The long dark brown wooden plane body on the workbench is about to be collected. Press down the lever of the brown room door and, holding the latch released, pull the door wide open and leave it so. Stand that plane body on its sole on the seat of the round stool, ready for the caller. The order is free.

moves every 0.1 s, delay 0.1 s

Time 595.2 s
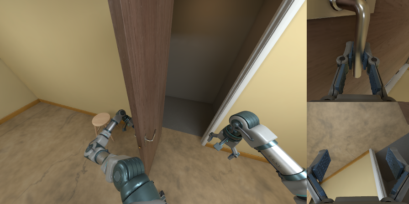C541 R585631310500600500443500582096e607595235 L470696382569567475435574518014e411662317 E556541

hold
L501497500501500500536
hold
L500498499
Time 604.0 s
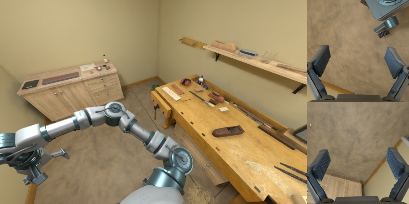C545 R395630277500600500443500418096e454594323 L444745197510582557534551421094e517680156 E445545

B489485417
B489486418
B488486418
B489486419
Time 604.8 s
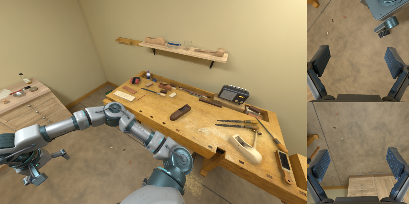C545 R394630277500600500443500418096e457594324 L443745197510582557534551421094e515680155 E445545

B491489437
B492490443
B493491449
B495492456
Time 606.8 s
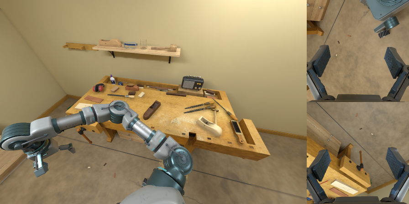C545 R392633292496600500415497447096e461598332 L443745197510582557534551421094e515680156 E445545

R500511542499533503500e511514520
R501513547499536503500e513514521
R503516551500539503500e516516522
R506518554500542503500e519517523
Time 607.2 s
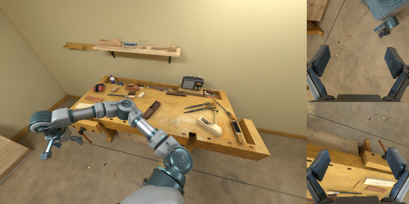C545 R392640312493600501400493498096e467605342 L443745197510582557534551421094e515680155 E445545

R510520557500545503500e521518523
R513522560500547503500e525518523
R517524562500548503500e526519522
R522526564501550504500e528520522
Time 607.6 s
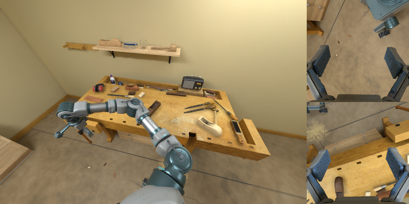C545 R397650338491599507424489563096e478613352 L443745197510582557534551421094e515680155 E445545

R527526564502551504500e531520521
R532527564503551504500e534518519
R537528563504552505500e534519517
R542526561505552505500
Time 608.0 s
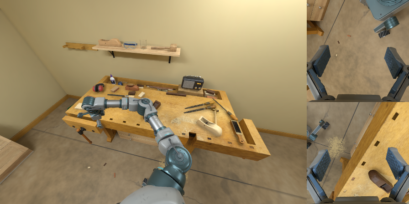C545 R410663366494598517491483598096e492621360 L443745197510582557534551421094e515680155 E445545

R545525559506551506500
R549525556507549506500
R552522553508548506500
R554520549509547506500
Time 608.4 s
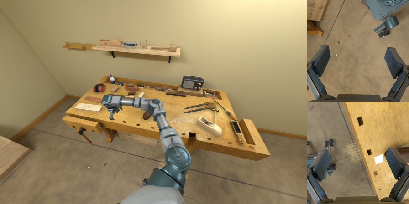C545 R431675392502596528562477575096e509627365 L443745197510582557534551421094e514680155 E445545

R555517545510544506500
R556514541512542506500
R555512536512539506500
R553509532512536506500
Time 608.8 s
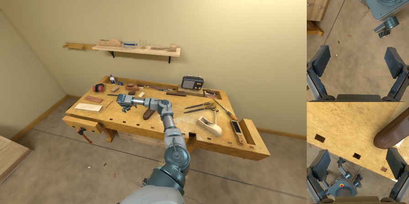C545 R452682409513592537594477525096e520630366 L443745196510582557534551421094e514680155 E445545

R551506528512533506500
R548503524512529505500
R544502520512526505500
R539500517511523505500
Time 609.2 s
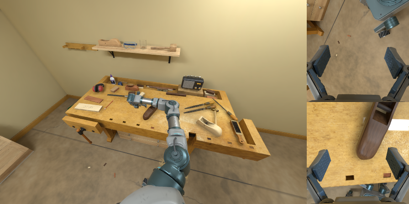C545 R476685422525586545595487471096e536631366 L443745196510582557534551421094e514680154 E445545

R534499513510519504500
R529498510509516503500
R523498508507512502500
R517497506505509501500
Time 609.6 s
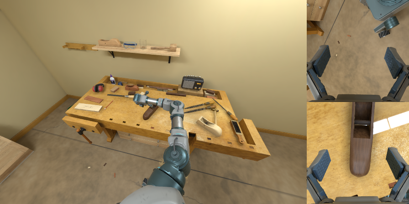C545 R488685427532582548586497449096e541631365 L443745196510582557534551421094e514680154 E445545

R511498503503506501500
hold
R501498499501500500500
hold
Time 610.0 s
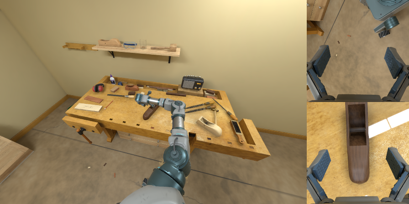C545 R492685429534580549582500443096e543631365 L443745196510582557534551421094e514680154 E445545

hold
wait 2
R501496497
hold
hold
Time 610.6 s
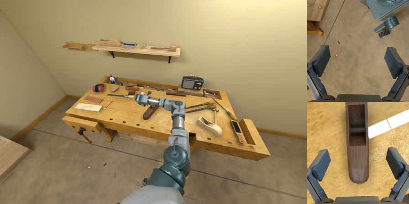C545 R492685429534580549582500443096e544631365 L443745196510582557534551421094e514680154 E445545

R501497498
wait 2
R501503500
R502511502
R503520505
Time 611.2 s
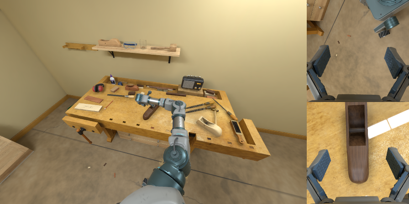C545 R492685429534580549582500443096e544631365 L443745196510582557534551421094e514680154 E445545

R505527508
R505531508
R505531508
R505527507
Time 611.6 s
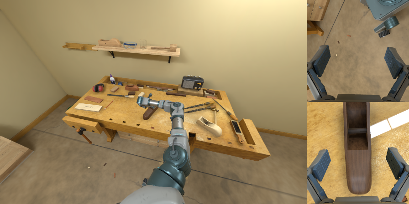C545 R495699433535580549582499443096e541636364 L443745196510582557534551421094e514680154 E445545

R504522506
R504518505
R505517504
R504515504
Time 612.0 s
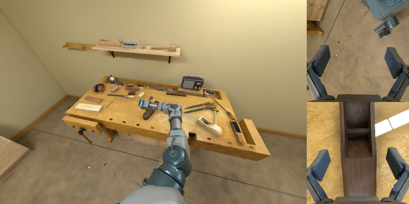C545 R496709436534580549582500443096e539639364 L443745196510582557534551421094e514680154 E445545

R504514504
R502508502
R501502500
hold
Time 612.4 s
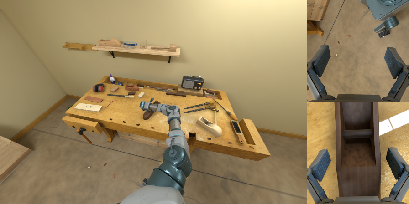C545 R498715438534580549582500443096e537642364 L443745196510582557534551421094e514680154 E445545

R501497498500501500460
R500497498500501500460
R500498499500500501460
R500498499500500500460
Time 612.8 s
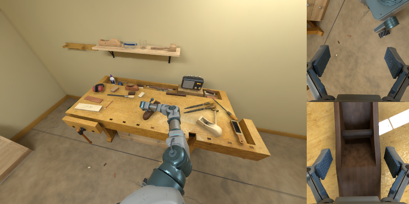C545 R498715438535580549582500443083e536642364 L443745196510582557534551421094e514680154 E445545

R500498499501500500460
R500498499501500500490
R500498499500500500490
R500498499500500500490
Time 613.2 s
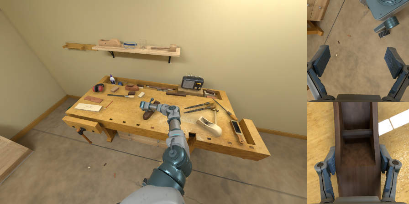C545 R498715438535580549582500443066e536642364 L443745196510582557534551421094e514680154 E445545

hold
hold
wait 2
R501488499
R501476498
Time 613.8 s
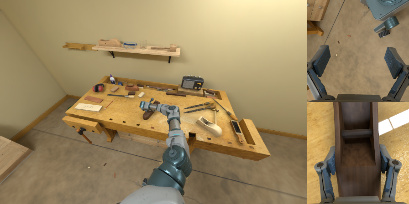C545 R498714438535580549582500443066e537642364 L443745196510582557534551421094e514680154 E445545

R500462498
R498454496500499500500
R495453491500497500500
R490458485500495500500
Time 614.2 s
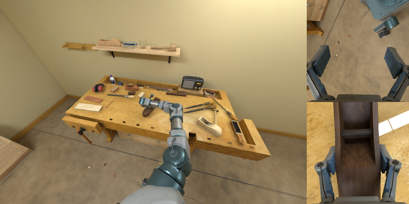C545 R497700437534580550583500444066e541637364 L443745196510582557534551421094e513680154 E445545

R483466479500492500500
R478474473500489500500
R472482466500486500500
R468488461500484500500e503496500
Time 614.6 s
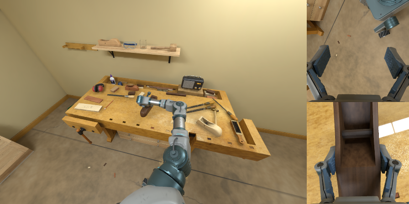C545 R487687426525580555591500459066e546632364 L442745196510582557534551421094e513680154 E445545

R466492458500482500500e502496500
R465494457500482500500e497498501
R464495456499482500500
R464494456499482500500
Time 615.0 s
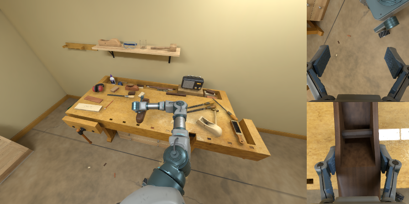C545 R472685408510580560599500484066e546631364 L442745196510582557534551421094e513680154 E445545

R464494456499482500500
R464494456500481501500
R464494456500481501500
R465494456500482500500
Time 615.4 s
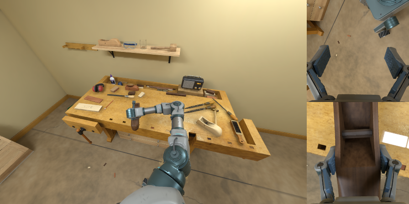C545 R457684390492580560599500512066e540633365 L443745196510582557534551421094e514680154 E445545

R465494457500482500500
R465493457499482500500e478502502
R465493457499482500500e475503501
R466494457500482500500e474504500
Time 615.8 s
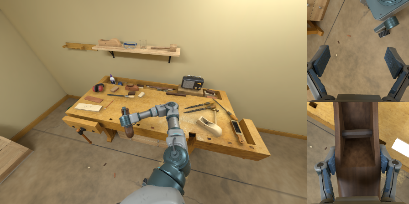C545 R441682372477580555592500539066e530635366 L443745196510582557534551421094e514680154 E445545

R466494457500482501500e473504499
R466494457500482501500e472504498
R469495460500483500500e472504497
R473494465500485500500e476503497
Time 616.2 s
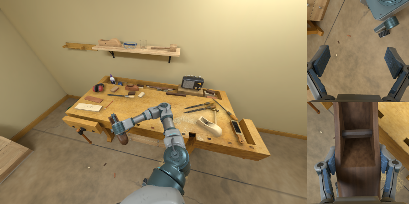C545 R428681356464580548581500559066e521637365 L443745196510582557534551421094e514680154 E445545

R480494473499489500500e481502497
R486495481499493500500e487501498
R494497490500496501500e495500499
hold
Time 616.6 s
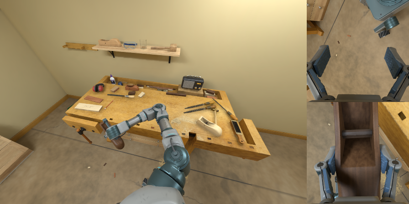C545 R420680347457580542571500571066e512638364 L443745197510582557534551421094e515680155 E445545

R501497498500500500500
R501497499
B500500499
B498500495
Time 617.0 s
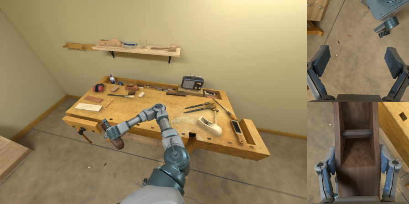C545 R420680347457580542571500571066e512638364 L443745197510582557534551421094e514680155 E445545

B495499487
B491499477
B487498468
B483498460
